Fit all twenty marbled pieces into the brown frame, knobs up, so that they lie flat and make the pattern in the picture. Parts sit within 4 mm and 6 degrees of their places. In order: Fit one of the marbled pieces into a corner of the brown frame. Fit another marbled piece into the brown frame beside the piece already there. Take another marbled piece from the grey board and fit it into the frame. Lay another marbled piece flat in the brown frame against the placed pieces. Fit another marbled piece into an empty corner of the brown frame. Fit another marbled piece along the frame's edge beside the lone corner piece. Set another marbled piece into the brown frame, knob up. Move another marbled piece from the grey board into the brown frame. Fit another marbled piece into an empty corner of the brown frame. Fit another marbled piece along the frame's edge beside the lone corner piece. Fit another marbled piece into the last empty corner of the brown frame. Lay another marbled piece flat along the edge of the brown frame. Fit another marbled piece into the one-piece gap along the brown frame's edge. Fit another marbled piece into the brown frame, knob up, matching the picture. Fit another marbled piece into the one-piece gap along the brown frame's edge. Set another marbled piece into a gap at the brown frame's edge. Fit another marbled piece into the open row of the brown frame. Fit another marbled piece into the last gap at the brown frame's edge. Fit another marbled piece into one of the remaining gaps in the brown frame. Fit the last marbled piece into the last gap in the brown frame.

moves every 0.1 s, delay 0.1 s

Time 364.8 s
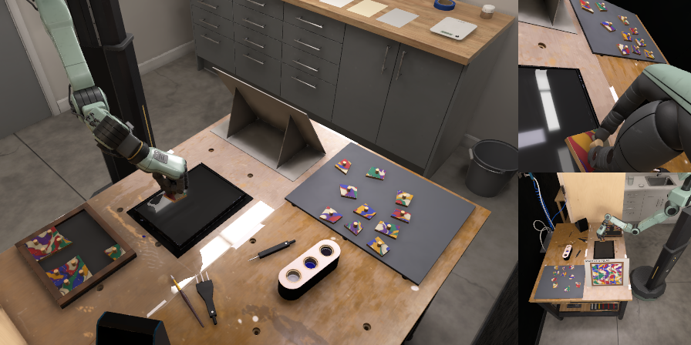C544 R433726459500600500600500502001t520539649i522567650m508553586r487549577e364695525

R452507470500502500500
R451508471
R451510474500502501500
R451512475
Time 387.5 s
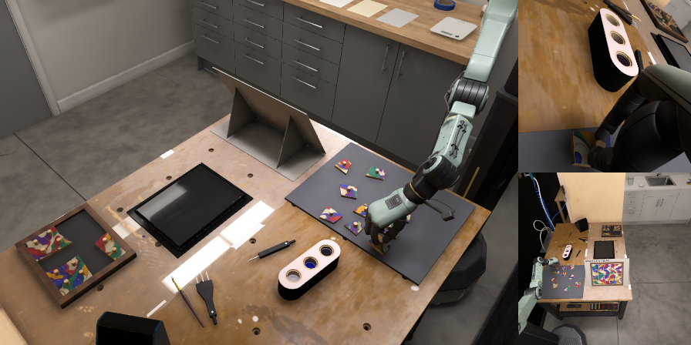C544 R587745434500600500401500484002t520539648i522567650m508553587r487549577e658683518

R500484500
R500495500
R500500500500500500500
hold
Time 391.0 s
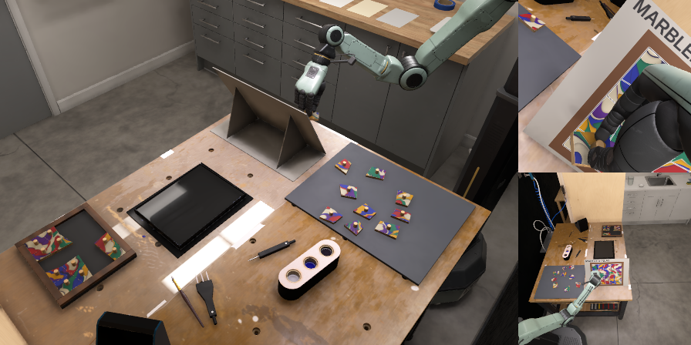C544 R544723559501600500441500420002t520539648i522567650m508553587r487549577e636701588

R495501505500499501500
hold
hold
hold
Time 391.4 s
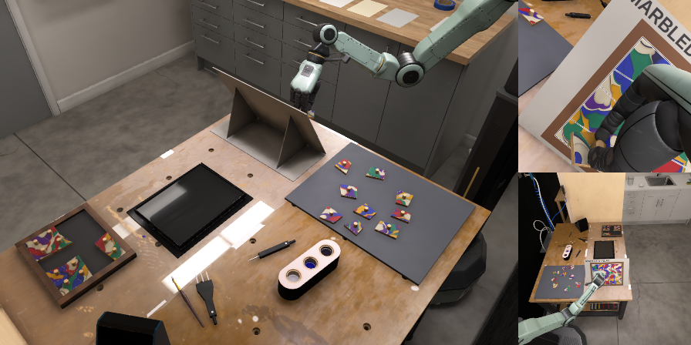C544 R542723561500600500441500419002t520539648i522567650m508553587r487549577e635700588

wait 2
R500500499
hold
R500500500
hold
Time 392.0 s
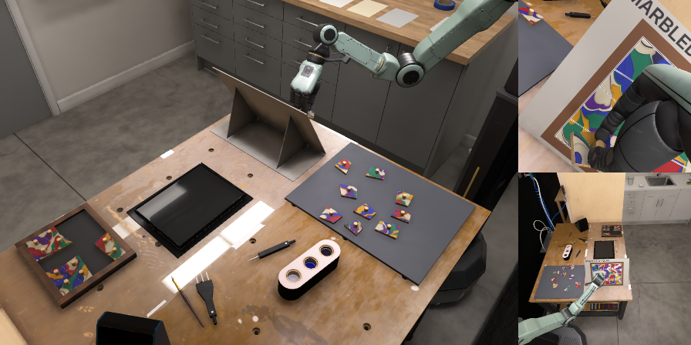C544 R542724560500600500441500419002t520539648i522567650m508553587r487549577e635700588

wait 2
B504500501
B511500502
B518500502
B524500503
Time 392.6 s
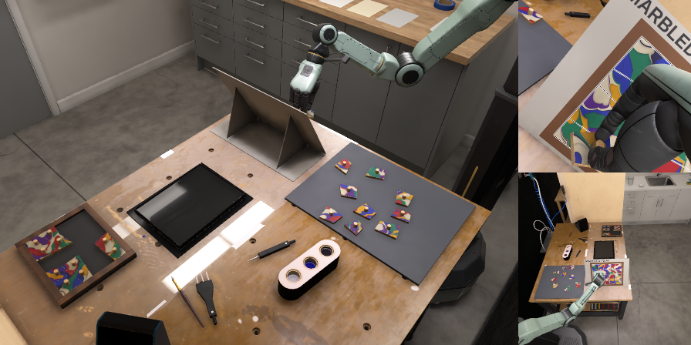C544 R541723562499600500442500419002t520539648i522567650m508553587r487549577e632701591

R499501502 B530500504
B535500505
B540500506
B546500506
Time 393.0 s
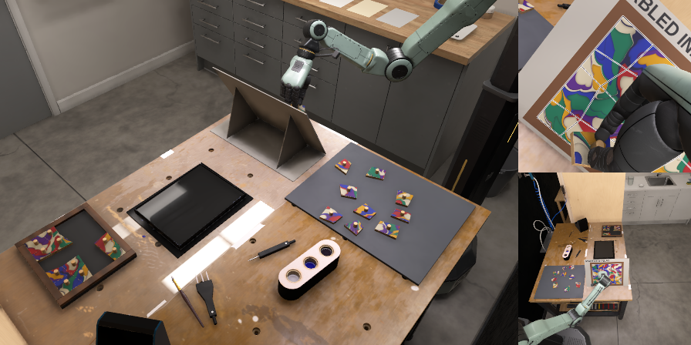C544 R532724572500600500443500418002t520539648i522567650m508553587r487549577e623701603

B550500506
B554500507
B557501508
B559501508
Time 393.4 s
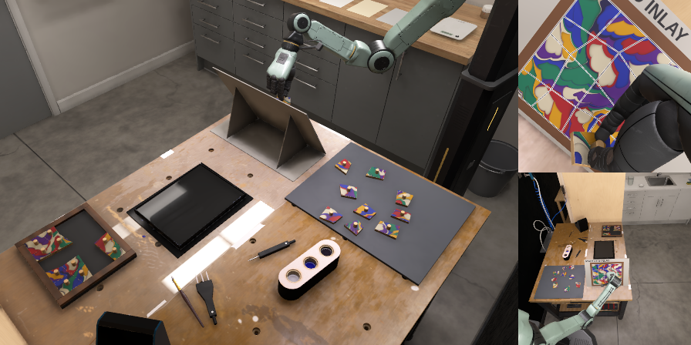C544 R518724587500600500444500417002t520539648i522567650m508553587r487549577e608701620

B561500507
B563500507
B563501509
B562501509
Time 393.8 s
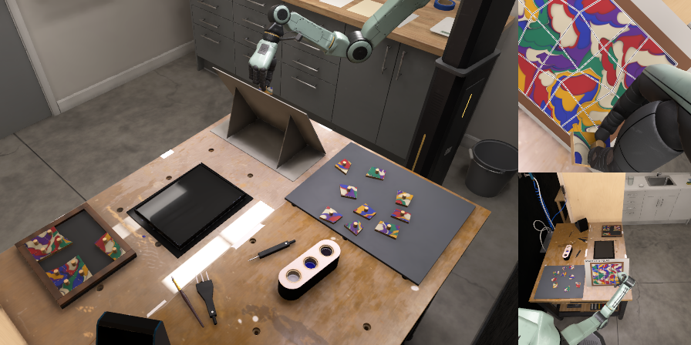C544 R501724604500600500446500416002t520539648i522567650m508553587r487549577e590701640

B561500506
B560500506
B558501508
B554501508
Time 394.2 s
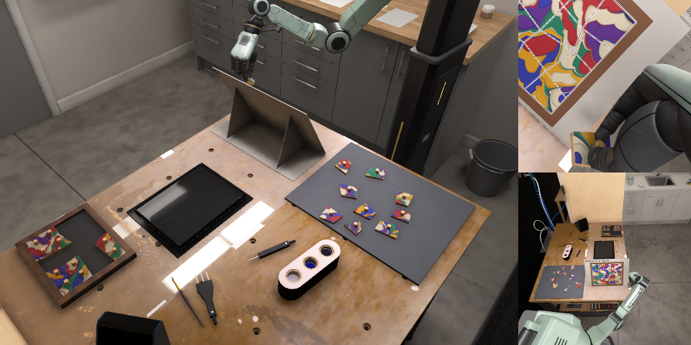C544 R484724621500600500448500414002t520539648i522567650m508553587r487549577e572701658

B551500505
B547500505
B542500506
B537500505
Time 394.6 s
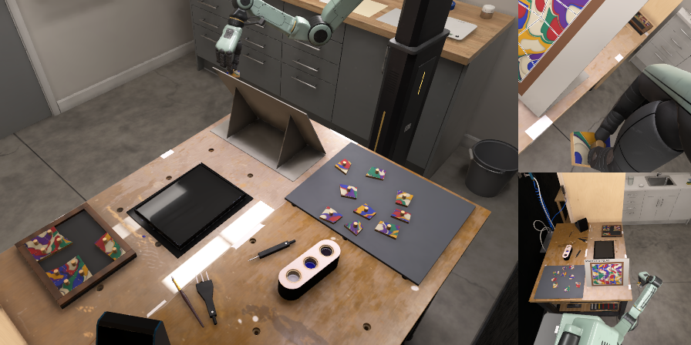C544 R469724634500600500450500413002t520539648i522567650m508553587r487549577e557701673

B531500504
B525500504
B519500503
B512500502
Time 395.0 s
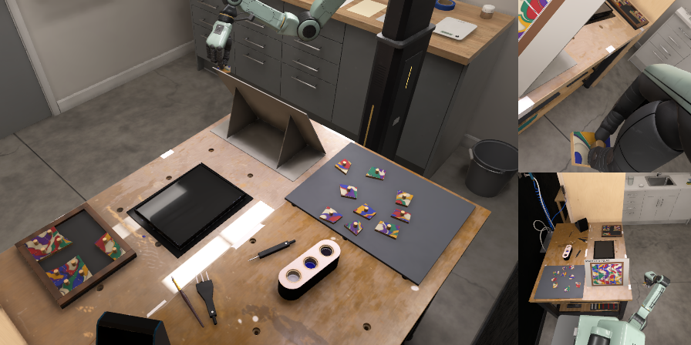C544 R461724642500600500451500413002t520539648i522567650m508553587r487549577e549701681

B505500501
B502500500
B503500502
B506500505
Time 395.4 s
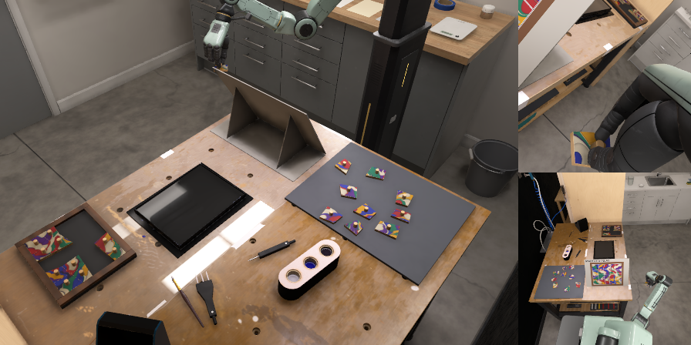C544 R460724643500600500452500413002t520539648i522567650m508553587r487549577e548701682

B509500508
B512500510
B515500512
B517500515
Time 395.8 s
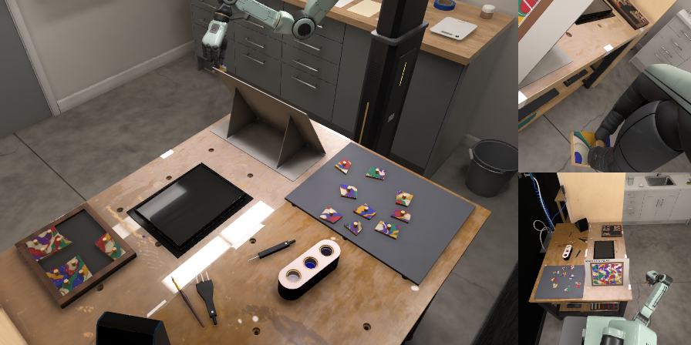C544 R457724642500600500454500411002t520539648i522567650m508553587r487549577e544701683

B520501517
B523501519
B526501520
R500500500 B528501522
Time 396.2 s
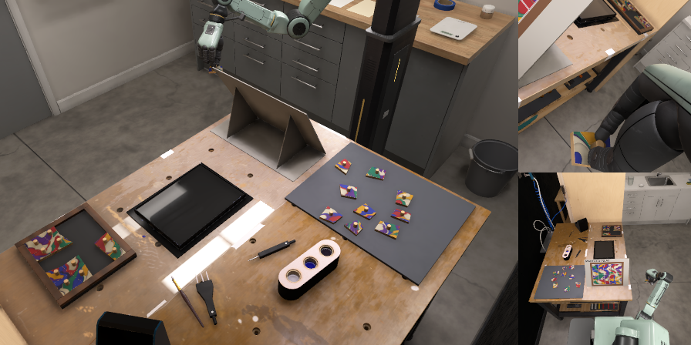C544 R453724639500600500459500409002t520539648i522567650m508553587r487549577e537701686

B531501524
B533501527
B536501529
B538501531
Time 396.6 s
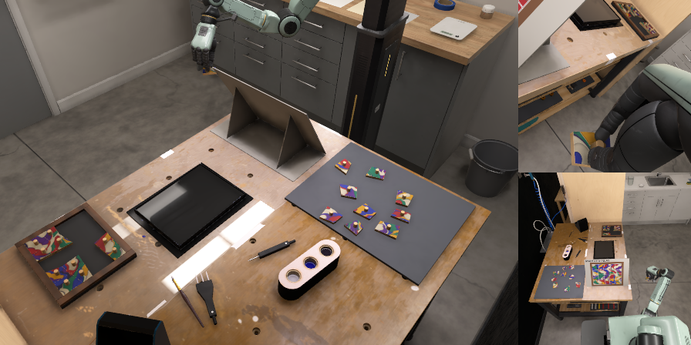C544 R446724635500600500467500406002t520539648i522567650m508553587r487549577e525701689

B541501533
B543502535
B545502538
B546502538
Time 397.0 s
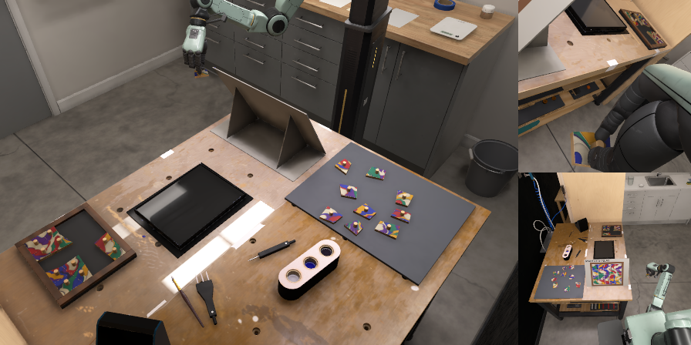C544 R438724629500600500477500403002t520539648i522567650m508553587r487549577e511701691

R500500499 B549502539
B551502541
B553502543
B555502544
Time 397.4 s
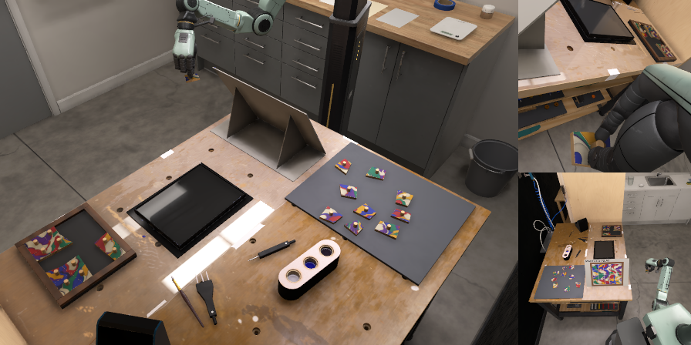C544 R429724621500600500490500401002t520539648i522567650m508553587r487549577e493701691

B556503546
B557503548
B559503547
B560503548
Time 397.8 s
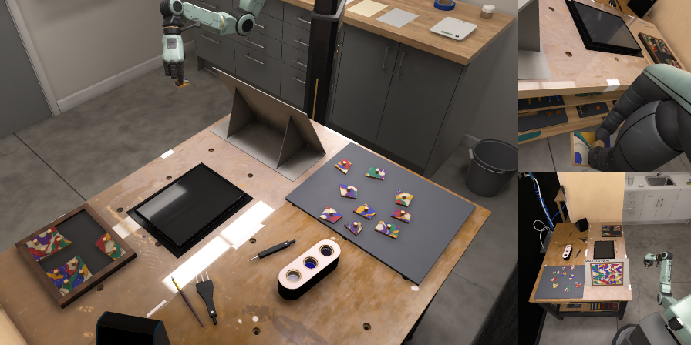C544 R420724610500600500504500400002t520539648i522567650m508553587r487549577e473701689

B561503550
B563503551
B564503552
B564504553
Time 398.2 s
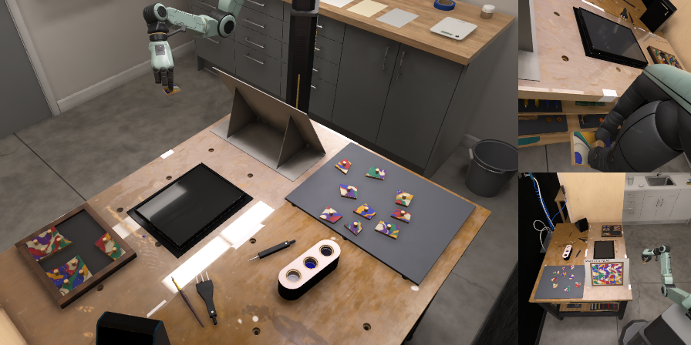C544 R412724597500600500520500402002t520539648i522567650m508553587r487549577e451701683

B565504553
B566504552
B566504552
B566504553
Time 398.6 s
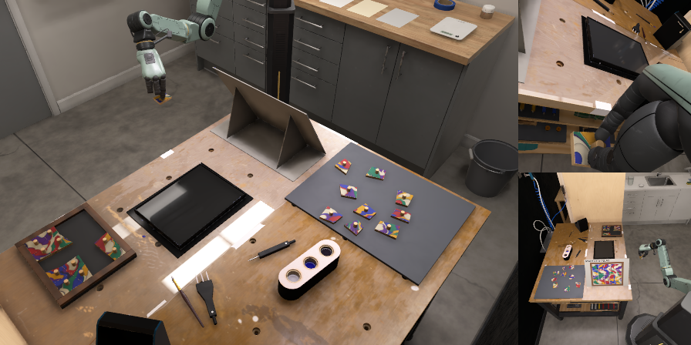C544 R407724582500600500537500407002t520539648i522567650m508553587r487549577e430701674

B566504553
B567504553
B567504553
B566504553
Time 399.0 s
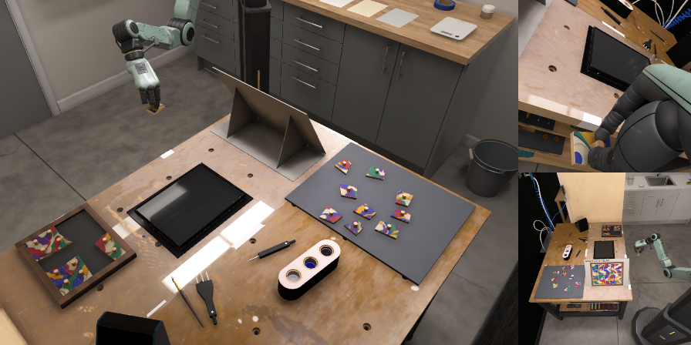C544 R404724566500600500552500415002t520539648i522567650m508553587r487549577e411701660

B566503552
B566503551
B565503552
B564503552
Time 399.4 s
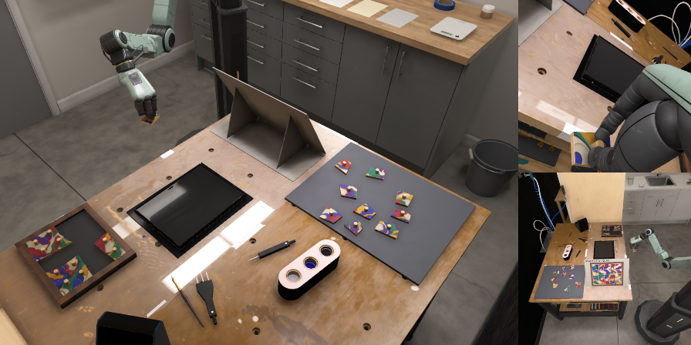C544 R403724550500600500566500425002t520539648i522567650m508553587r487549577e394701644

B564503551
B563503550
B562503549
B561503549
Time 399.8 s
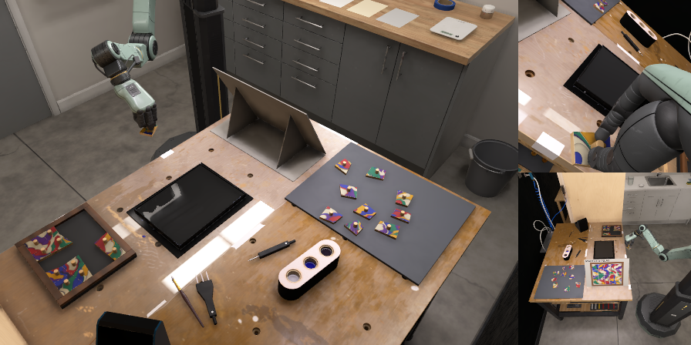C544 R406724534500600500578500437002t520539648i522567650m508553587r487549577e381701626

B560503548
B558503546
B557503545
B556502544
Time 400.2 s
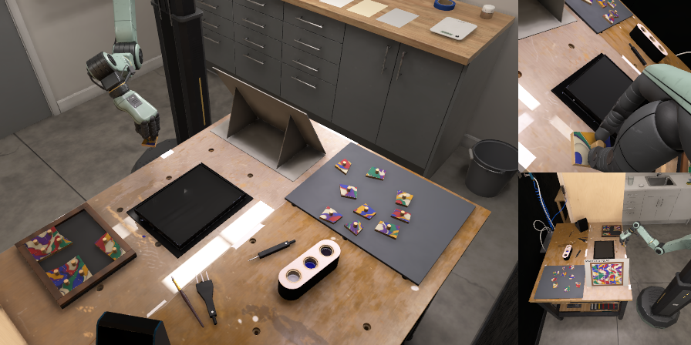C544 R410724520500600500587500450002t520539648i522567650m508553587r487549577e372701607

B554502542
B552502542
B550502540
B548502538
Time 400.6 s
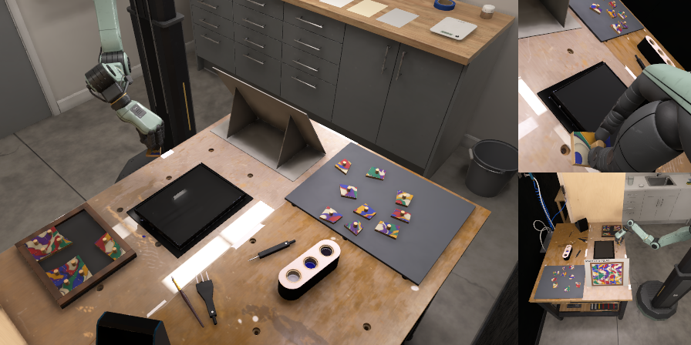C544 R416724508500600500593500462002t520539648i522567650m508553587r487549577e366701589

B546502536
B544502534
B543501533
R500500500 B540501531
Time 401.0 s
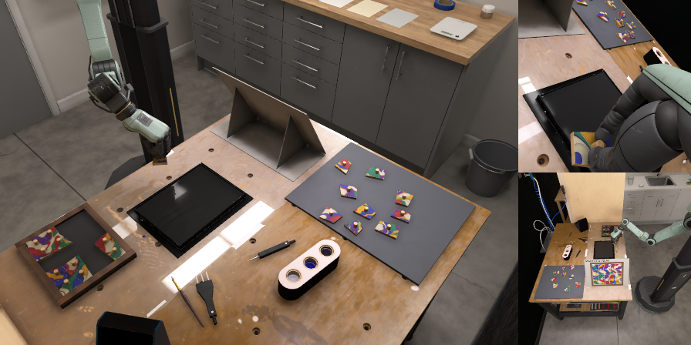C544 R422724499500600500596500474002t520539648i522567650m508553587r487549577e363701574

B538501530
B535501528
B533501525
B530501523
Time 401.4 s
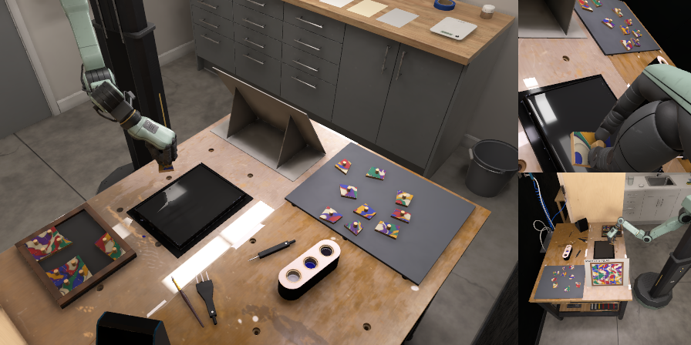C544 R428724492500600500599500483002t520539648i522567650m508553587r487549577e362701561

B527501521
B525500519
R499499500 B523500516
B520500516
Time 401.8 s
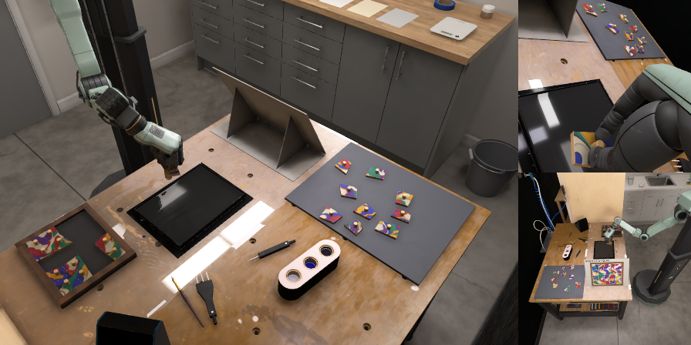C544 R432724487500600500599500490002t520539648i522567650m508553587r487549577e362701552

B516500514
R500500501 B514500512
B511500510
B508500509
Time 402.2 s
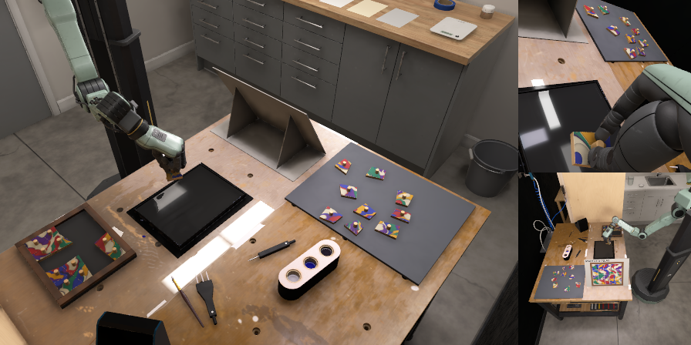C544 R434724484500600500600500494002t520539648i522567650m508553587r487549577e362701547

B505500506
B503500504
hold
hold
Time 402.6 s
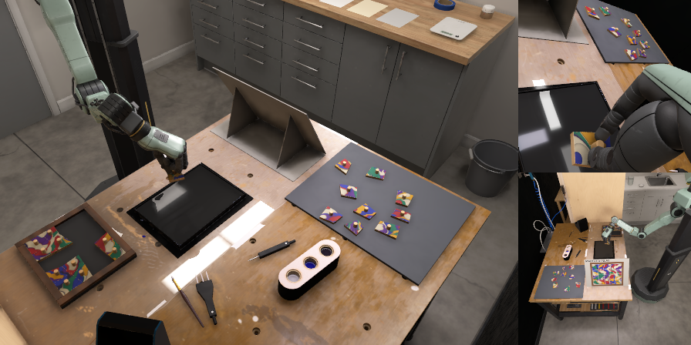C544 R435724483500600500600500495002t520539648i522567650m508553587r487549577e362701546

hold
hold
hold
R489501494500499500500
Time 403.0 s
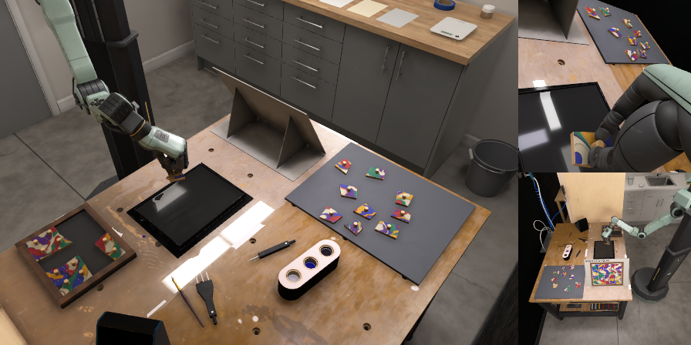C544 R436724483500600500600500495002t520539648i522567650m508553587r487549577e362701546

R477502487500497500500
R463504479500496500500
R453505475500494500500
R449506476500494500500
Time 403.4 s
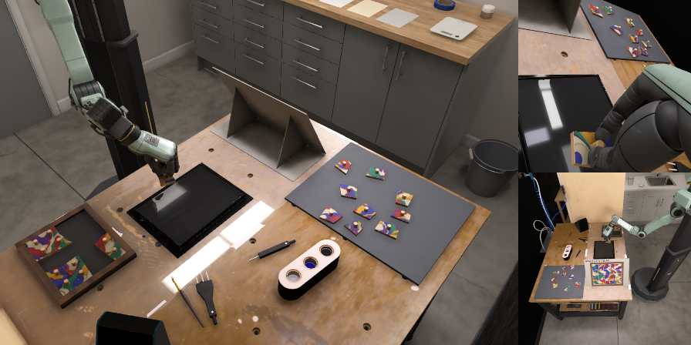C544 R423725476500600499600500500002t520539648i522567650m508553587r487549577e355700541

R447506478501494500500
R447507480501494501500
R447508482500494501500
R446510485500494501500
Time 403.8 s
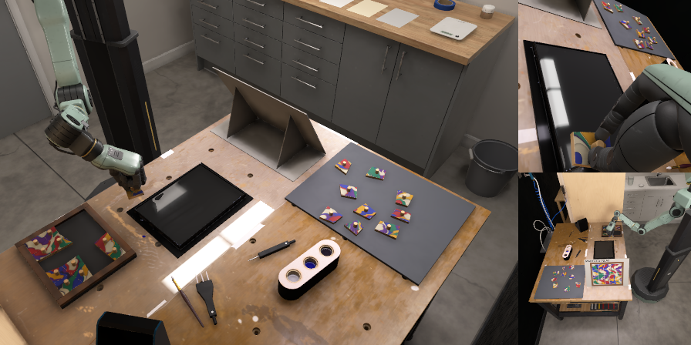C544 R400728467501600500600499510002t520539648i522567650m508553587r487549577e345699536

R445511487500494501500
R446513490500493501500
R448516492500494501500
R457520495500495501500
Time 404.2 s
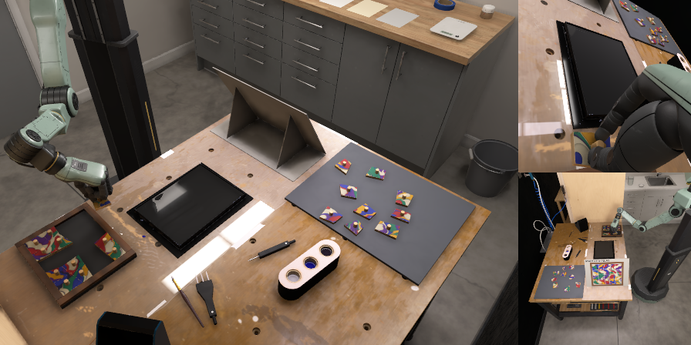C544 R375734462501600500598500520002t520539648i522567650m508553587r487549577e335698533

R468522498500496501500
R483523499
R495521500
R500512500
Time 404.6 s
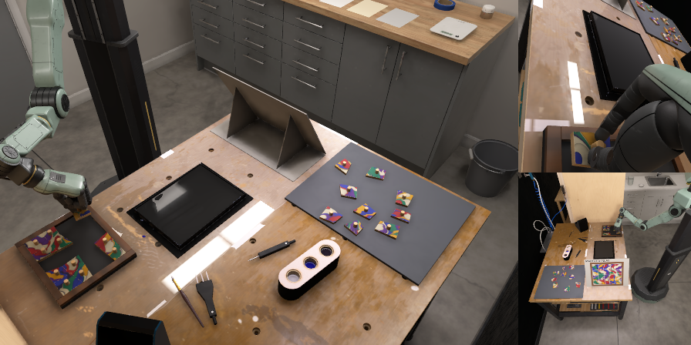C544 R363744460500600500597500524002t520539648i522567650m508553587r487549577e331698533

hold
R500500500
hold
hold
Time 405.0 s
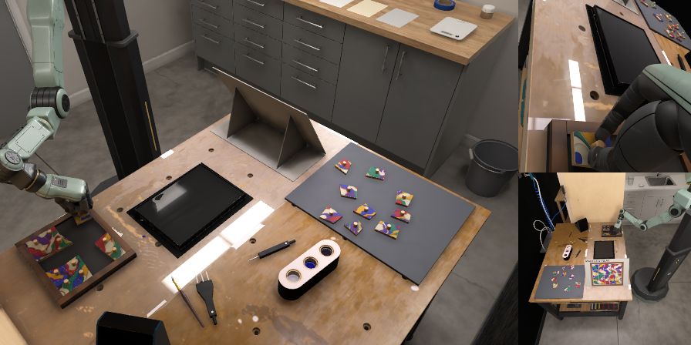C544 R363746460500600500597500524002t520539648i522567650m508553587r487549577e331698533

hold
R500499500
hold
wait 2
R499504499500499499500
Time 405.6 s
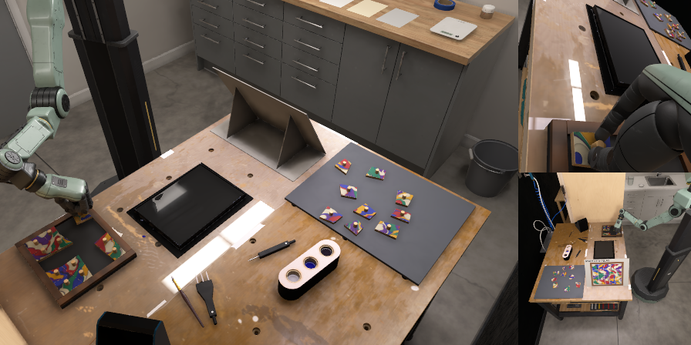C544 R363746460500600500597500524002t520539648i522567650m508553587r487549577e331698533

R499509500500499498500
R500508502
R500505503500500499500
R500502502
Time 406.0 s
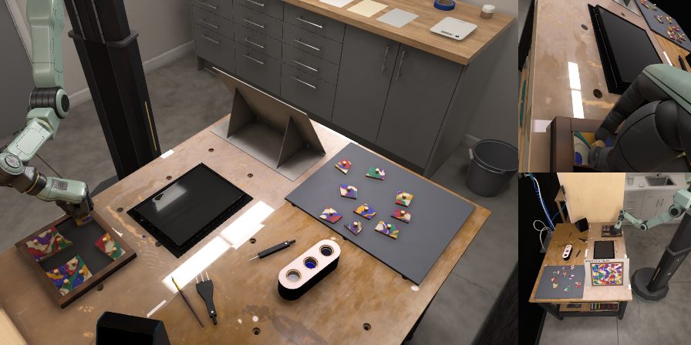C544 R363749461502600500597498525002t520539648i522567650m508553587r487549577e330699534

R500501501
hold
hold
hold
R500501500t500501500i500499500
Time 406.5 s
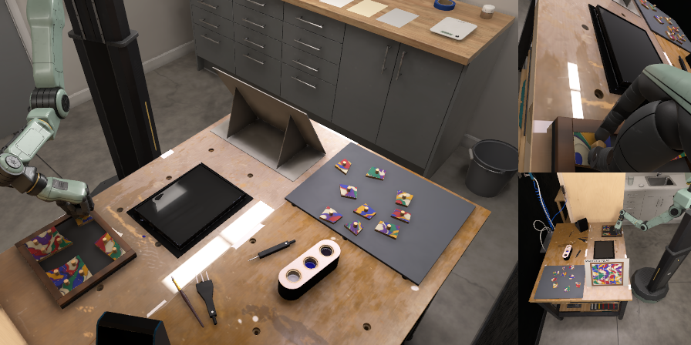C544 R363749461502600500597498525002t519539648i522567650m508553587r487549577e330699534

Rt499500500i500499500
Rt500499500i500501500
hold
Rt501499500i500502500
Rt501498500i500502500
Rt500495500i499505500
R500498501t500492500i499511500m500500501r500500502
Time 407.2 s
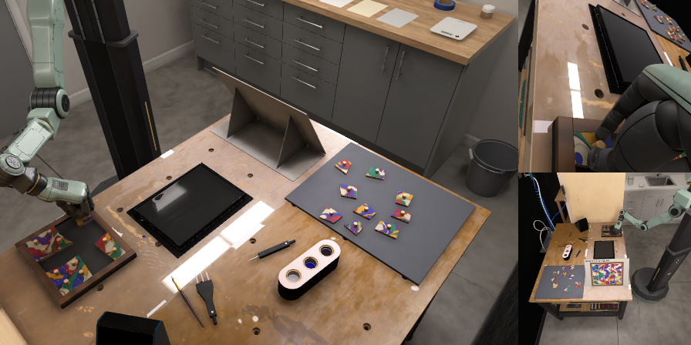C544 R363750461502600500597498525005t520537649i522569650m508553587r487549577e330699534

R500490500t500492500i499512500m500500502
R501480499t500496500m500500502r500500502
R507470497500501500500i499504500
R517466496500502500500t500502500m500500501r500500501
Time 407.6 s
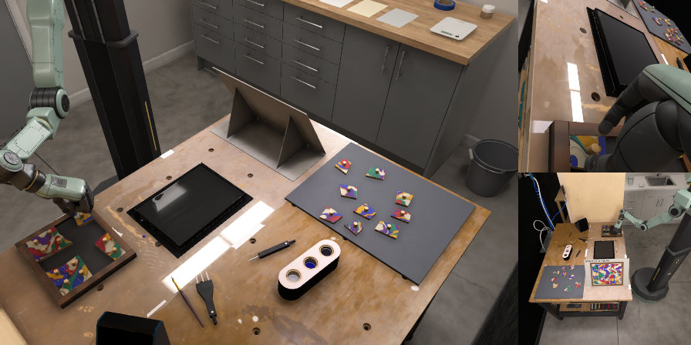C544 R364743461502600500597498525019t520529649i521581650m508553589r487549579e331698533

R534468493500505500500
R550473491501507500500
R559478491501508500500
R561482493500508500500
